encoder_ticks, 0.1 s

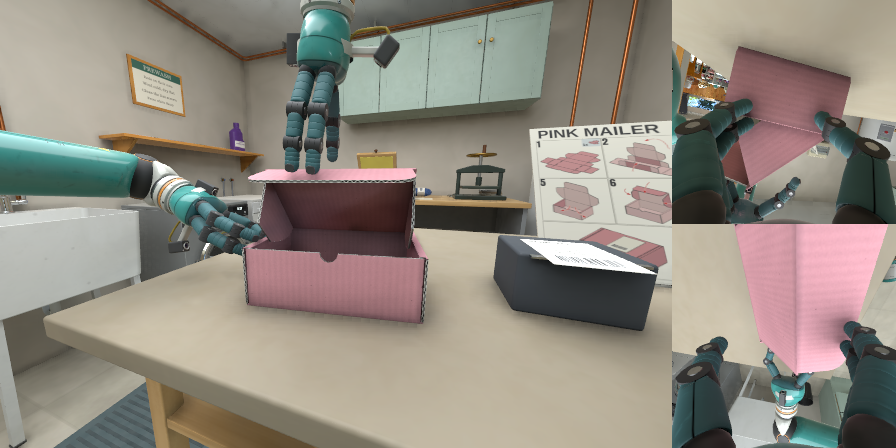R joints 119 42 -68 87 -85 94 87, 530 -11 193, 17 6 -98, -95 28 -15, 126, tips 0 -73 145, 12 73 146, -12 73 146. L joints 85 48 -60 54 -36 83 9, 568 84 70, -28 -87 -41, 96 -22 -19, 68, tips 0 43 146, 12 -42 147, -12 -42 146. Torso joints 429. Base. Head -4 10. Camera 194 -7 161, 98 -7 -18, -7 -100 0
3399,2528,1270,3033,1080,3119,3041,126,0,-73,145,12,73,146,-12,73,146,3014,2590,1369,2662,1641,2996,2153,68,0,43,146,12,-42,147,-12,-42,146,429,0,0,2048,2000,2165

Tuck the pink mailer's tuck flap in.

3400,2511,1272,2947,1096,3130,2976,126,0,-74,145,12,72,147,-12,72,146,3009,2589,1365,2665,1627,2990,2136,65,0,43,146,12,-42,147,-12,-35,147,429,0,0,2048,2001,2165
